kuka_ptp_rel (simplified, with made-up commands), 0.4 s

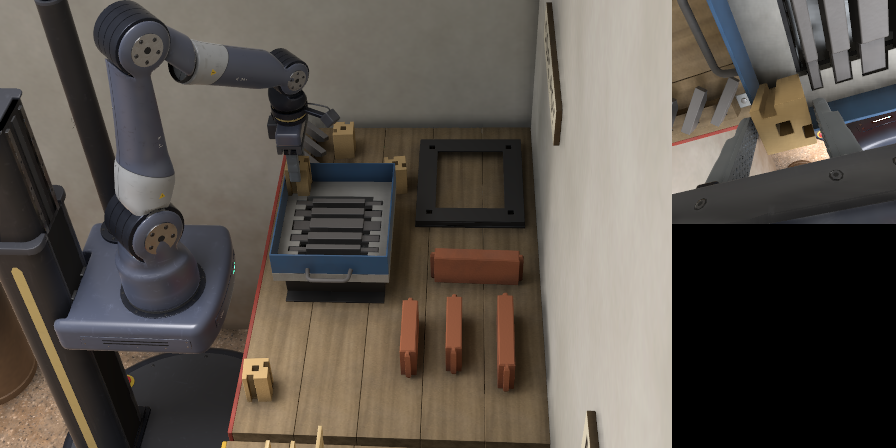R joints -44 15 107 0 59 44, 299 234 158, -1 -1 -100, 1 -100 1, 54. Torso joints 410. Base. Camera 642 -1259 1465, -13 71 -69, 99 11 -8

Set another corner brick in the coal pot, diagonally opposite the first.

PTP_REL {A1 -0.85, A2 -2.77, A3 -4.58, A4 0.24, A5 6.95, A6 0.76}
GRIP(57.9)
